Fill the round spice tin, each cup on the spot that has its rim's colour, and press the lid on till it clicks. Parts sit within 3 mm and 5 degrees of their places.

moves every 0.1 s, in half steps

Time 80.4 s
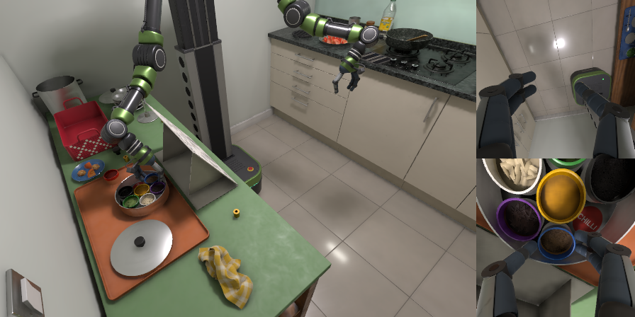C542 R403677425500600500402500522058t500462645i512537647m488538647e407586506 L620648533500600500405500468060t500539645i512462647m488462647e566575586

R500490503
R500476503t500499500
R486460506500498503500
R462446511502494504500
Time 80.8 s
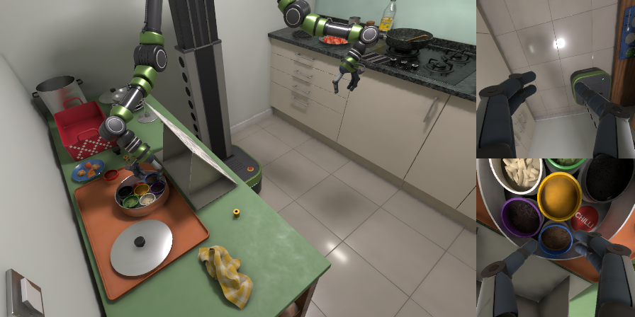C542 R402672426499600500402499521059t500462645i512537647m488538647e407588508 L620648533500600500405500468060t500539645i512462647m488462647e566575586

R433450519502488507500t500508501i500491500m500492500
R407468526500484508500t500512501i500488500m500488500
R389490531500482511500t500512500i500488500m500488500
R382502530500480511500t500513500i500487500m500488500
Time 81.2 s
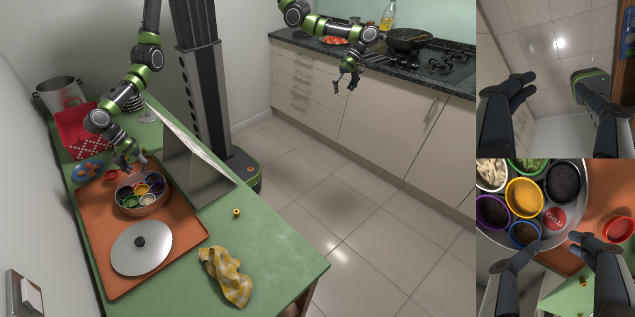C542 R389668429495600500401495514040t500471646i512528647m488528647e403588510 L620648533500600500405499468060t500539645i512462647m488462647e566575586

R381506531502480513500t500508500i500492500m500491500
R386506531502480513500t500505499i500496499m500496499
R402504526500484511500t500503500i500496500m500497500
R426502521500488508500t500503499i500497499m500498499
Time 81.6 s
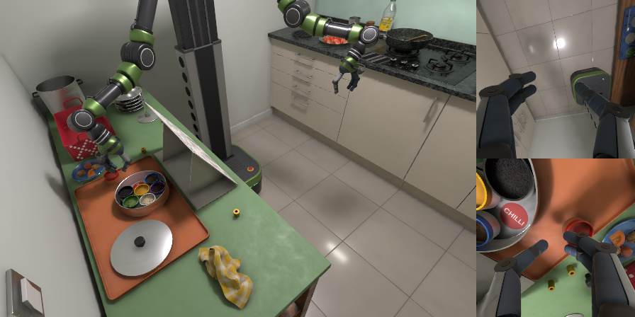C542 R367669434488599499401488501023t500480645i512519647m488520646e396585508 L620648533500600500405500468060t500539645i512462647m488462647e566575586

R454504514t500508497i500493498m500494498
R478506509502496504500t500501500i500499500m500499500
Rt500505498i500496499m500497499
Rt500498502i500501501m500500501
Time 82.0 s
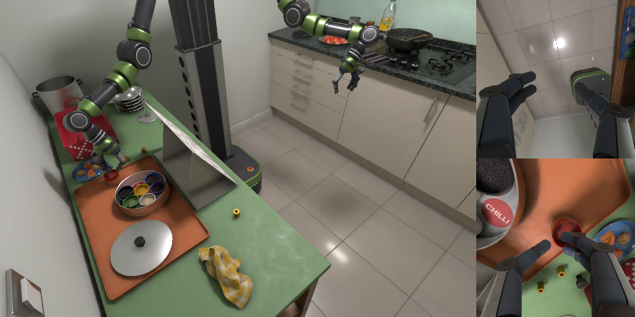C542 R363670435486599500401486499015t500485644i512515646m488517645e393583506 L620648533500600500405500468060t500539645i512462647m488462647e566575586

R501500501500500500500t500501500i500498500m500499500
Rt500506498i500495498m500495499
Rt500498501i500501501m500499501
Ri500502501
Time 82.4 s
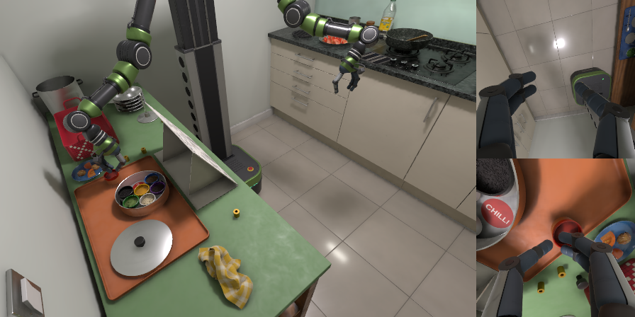C542 R363670435486599500401486499010t500487644i512513645m488515645e393582506 L620648533500600500405500468060t500539645i512462647m488462647e566575586

R500500503t500495502m500502501
R499510504
R499522504i500501500
R499530504
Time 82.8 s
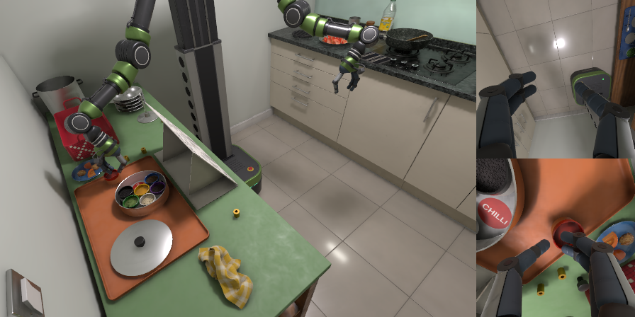C542 R363672435486599500401486499017t500482645i512516647m488516646e392582505 L620648533500600500405500468060t500539645i512462647m488462647e566575586

R500532503t500504500i500496500m500496500
R500524503t500505500i500495500m500495500
R500514503t500505500
Rt500505500i500495500m500495500
